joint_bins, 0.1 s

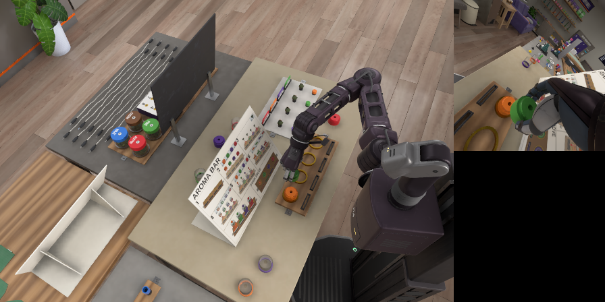R joints 103 94 -111 141 98 -51 -24, 303 -206 126, 0 1 -100, 40 92 1, 43, tips 13 13 104, 20 68 105, 5 69 105, -8 36 47, -18 35 43. Torso joints 663. Base. Camera 370 405 1201, 14 -53 -83, -99 -14 -8

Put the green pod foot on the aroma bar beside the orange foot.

136 139 110 123 128 127 107 89 128 128 128 128 128 128 128 128 128 128 128 128 128 128 128 128 128 128 128
